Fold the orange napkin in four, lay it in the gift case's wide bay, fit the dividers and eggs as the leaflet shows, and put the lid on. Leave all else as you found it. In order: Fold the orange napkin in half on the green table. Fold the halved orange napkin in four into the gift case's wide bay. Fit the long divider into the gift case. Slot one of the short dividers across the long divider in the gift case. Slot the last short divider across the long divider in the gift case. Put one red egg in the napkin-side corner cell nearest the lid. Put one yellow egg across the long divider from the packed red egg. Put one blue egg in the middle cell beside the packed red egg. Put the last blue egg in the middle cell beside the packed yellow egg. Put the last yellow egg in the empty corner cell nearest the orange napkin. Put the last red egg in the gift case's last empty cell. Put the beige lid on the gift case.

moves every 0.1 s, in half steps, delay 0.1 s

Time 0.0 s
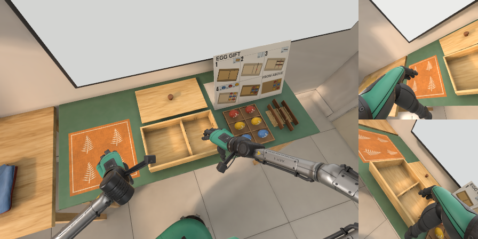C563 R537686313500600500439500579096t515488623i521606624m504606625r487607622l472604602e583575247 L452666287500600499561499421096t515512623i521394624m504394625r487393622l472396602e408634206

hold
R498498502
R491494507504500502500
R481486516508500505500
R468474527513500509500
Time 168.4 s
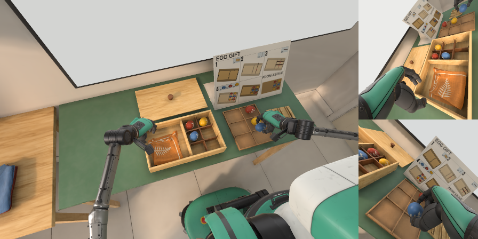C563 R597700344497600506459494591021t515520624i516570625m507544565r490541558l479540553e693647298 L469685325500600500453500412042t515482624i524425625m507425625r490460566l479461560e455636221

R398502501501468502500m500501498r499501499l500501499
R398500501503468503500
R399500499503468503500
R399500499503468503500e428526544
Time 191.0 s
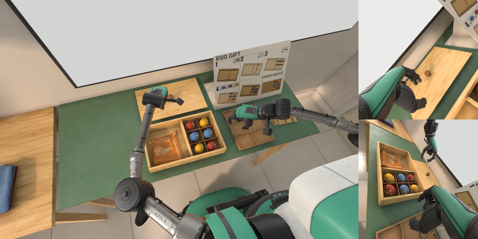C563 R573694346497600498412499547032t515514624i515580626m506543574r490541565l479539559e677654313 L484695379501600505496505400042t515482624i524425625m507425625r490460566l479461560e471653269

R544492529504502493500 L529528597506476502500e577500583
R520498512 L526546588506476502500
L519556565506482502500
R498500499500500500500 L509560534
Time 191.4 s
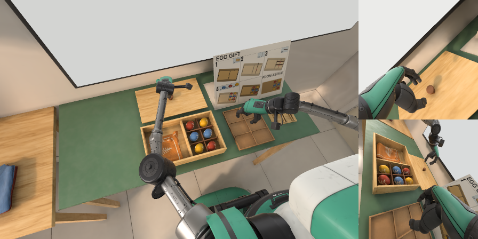C563 R579693350500600500412500548032t515514624i515580626m506543574r490540566l479539559e680652312 L489703396500600506510506401042t515482624i524425625m507425625r490460566l479461560e484653282

L501546513
hold
L500504500
hold
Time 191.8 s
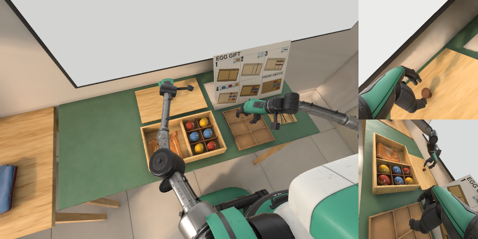C563 R578693350500600500412500548032t515514624i515580626m506543574r490540566l479539559e680652312 L490710399499600508512508401042t515482624i524425625m507425625r490460566l479461560e491655287

hold
hold
R501500498
hold
L498500499
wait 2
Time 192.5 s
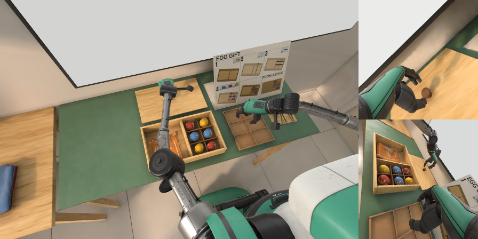C563 R579693350500600500412500548032t515514624i515580626m506543574r490540566l479539559e680652312 L490710399499600508512508401042t515482624i524425625m507425625r490460566l479461560e491655287

hold
L504520499
L507540498
L505548497
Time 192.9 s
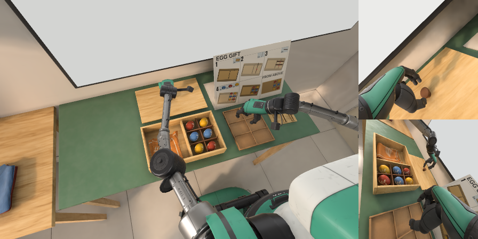C563 R579693350500600500412500548032t515514624i515580626m506543574r490540566l479539559e680652312 L490715399499600508512508401042t515482624i524425625m507425625r490460566l479461560e493657287

L502540499
L501524498
hold
hold
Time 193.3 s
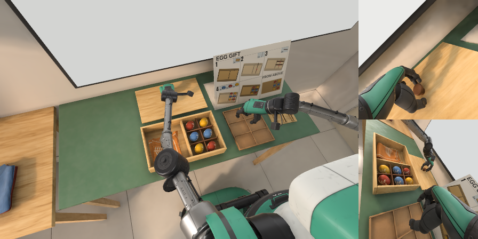C563 R579693350500600500412500548032t515514624i515580626m506543574r490540566l479539559e680652312 L491720399499600508512508401042t515482624i524425625m507425625r490460566l479461560e495658287

Lt500497500i500503500m500503500
Lt500491500i500509500m500508500
Lt500488500i500512500m500512500
Lt500489500i500510500m500511500
Lt501491498i499505498m499505498r500500499l500500499
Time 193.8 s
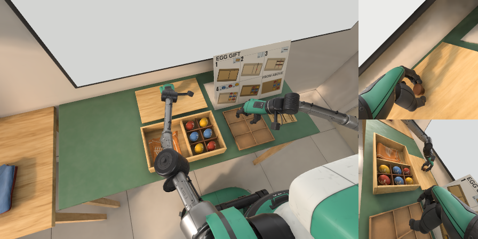C563 R579693350500600500412500548032t515514624i515580626m506543574r490540566l479539559e680652312 L491720398499600508512508401028t515475624i524432626m507432625r490460566l479461560e495658287

L500500500t502479492i498511496m499510495r500500497l500500498
L500498500t504466485i497517494m499516492l501500497
L499484502t504466484i498518493m499517492r500500497
L499470502t504467484i498519493m499518492r500500497l501499497
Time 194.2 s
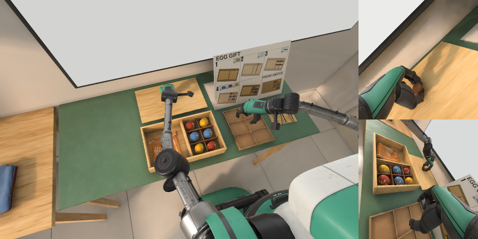C563 R579694350500600500412500548032t515514624i515580626m506543574r490540566l479539559e680652312 L491721398499600508512508401015t515467623i523437624m506437624r490460564l479461558e495658287

L502460501r500500497
L501454498t503470486i497517493r500500497l500500498
L501442498t503472488i496516494m501517493r500500497l500500498
L501434498t502475489i496515494m501515493l500500498
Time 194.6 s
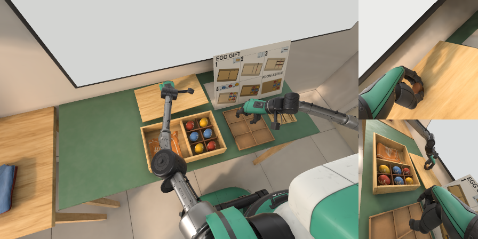C563 R578693350500600500412500548032t515514624i515580626m506543574r490540566l479539559e680652312 L491714399499600508513508401013t516465622i525439624m504437624r490460560l479460555e492657286

L501430496t502478491i497514495m501514494r500499497l500499498e476474497
L503434488t501480492i498512496m500512495l500499498
L507446467t501481493
L515464440t500482494i497512496r499499499l500499499
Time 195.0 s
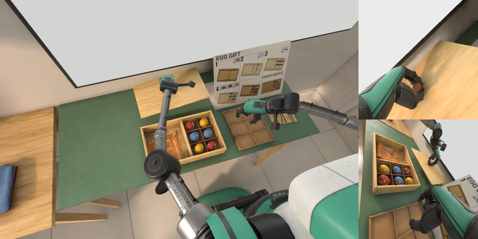C563 R579693350500600500412500548032t515514624i515580626m506543574r490540566l479539559e680652312 L491700398499600508512508401013t516465622i525438625m506437625r490459557l479459552e487653285

L518482420t500483494
L521492410i497511496r499498499
L522500406e446506433
L522500406t501481493i498512496
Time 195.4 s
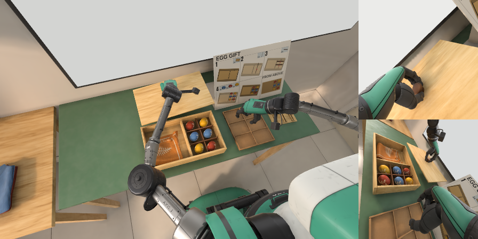C563 R578693350500600500412500548032t515514624i515580626m506543574r490540566l479539559e680652312 L494695383498600509513509401014t515466623i524438625m505437625r490458556l478459551e475655272

L522500406t501480492m500513494
L521500408t501479492
L523500409
L522500406496502499500t501480493i497512496
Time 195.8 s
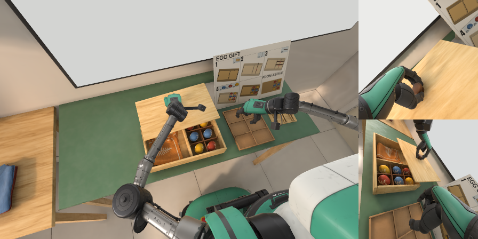C563 R579693350500600500412500548032t515514624i515580626m506543574r490540566l479539559e680652312 L499695363498600509513509401014t515466623i525439625m505437625r490457556l478458551e465656257

L522498406
L521498410
L517504424e479480449
L515512440t500481493i497511496m500512495e486482461
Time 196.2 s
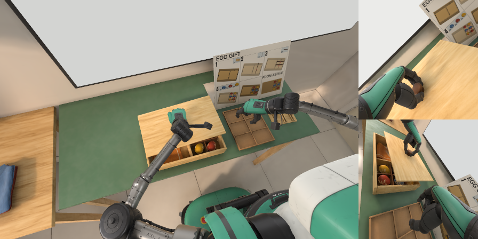C563 R578693350500600500412500548032t515514624i515580626m506543574r490540566l479539559e680652312 L504696344498600508512508401014t515466623i524439625m505437625r490457556l478458551e460653244

L510522463
L504526485t500482494
L502518494
hold
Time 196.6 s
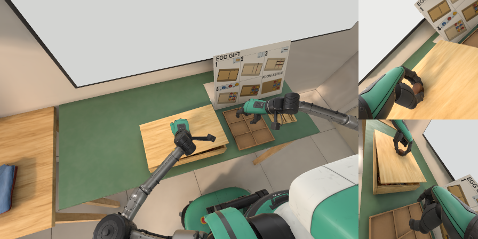C563 R579693350500600500412500548032t515514624i515580626m506543574r490540566l479539559e680652312 L506700335498600508512508401014t515466623i524438625m505437625r490457556l478458551e458652238

hold
hold
hold
L501498498502500501500
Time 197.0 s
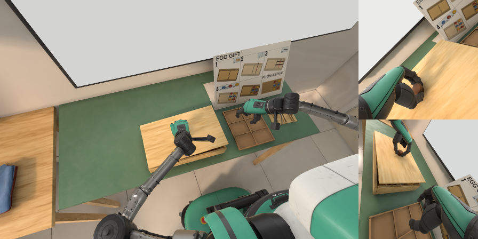C563 R578693350500600500412500548032t515514624i515580626m506543574r490540566l479539559e680652312 L506701335498600507512508401014t515467623i524439625m505437625r490457556l478458551e458652237

L501500496503502503500
L502500494504502507500
L502500494504502507500
L502498494505502505500
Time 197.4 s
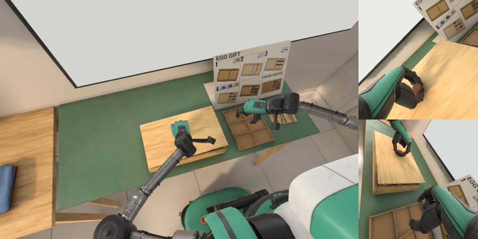C563 R578693350500600500412500548032t515514624i515580626m506543574r490540566l479539559e680652312 L506701334496599509511510401014t515467623i524439625m505437625r490457556l478458551e458652237

L502498494503502505500
hold
hold
hold
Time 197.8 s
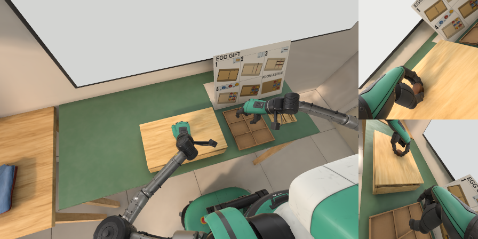C563 R578693350500600500412500548032t515514624i515580626m506543574r490540566l479539559e680652312 L506701334493599511509512401014t515467623i524439625m505437625r490457556l478458551e458652236

L500498500
hold
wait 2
L502500501499500502500
L501504502
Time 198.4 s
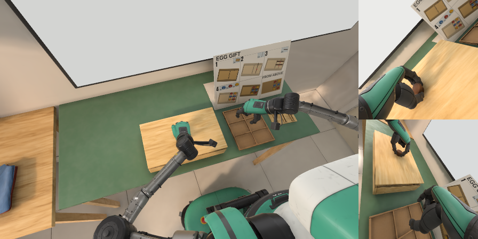C563 R578693350500600500412500548032t515514624i515580626m506543574r490540566l479539559e680652312 L506702334493599511509512401014t515467623i524439625m505437625r490457556l478458551e458652237

L499508502
L500508500
L501504496
L502500492
